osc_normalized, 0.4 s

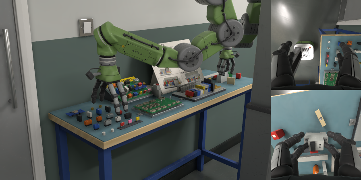R 443 -574 67, 0 0 -100, 11 99 0, 61, tips 18 -39 147, 18 39 147, -18 28 148, -18 -28 147. L 279 517 164, 0 0 -100, 100 -4 0, 126, tips 18 74 147, 18 -74 147, -18 -74 147, -18 74 147. Base. Camera -567 1185 545, 69 -66 -29, -69 -72 -1

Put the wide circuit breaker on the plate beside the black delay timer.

[-0.004, 0.021, 0.143, -0.010, 0.002, -0.035, 0.02, 0.000, 0.000, 0.000, 0.000, 0.000, 0.000, 0.000, -0.008, -0.005, 0.000, 0.000, 0.000, 0.002, -0.003, 0.001, 0.000, 0.000, 0.000, -1.00, 0.000, 0.000, 0.000, 0.000, 0.000, 0.000, 0.000, 0.000, 0.000, 0.000, 0.000, 0.000, 0.000, 0.000, 0.000]
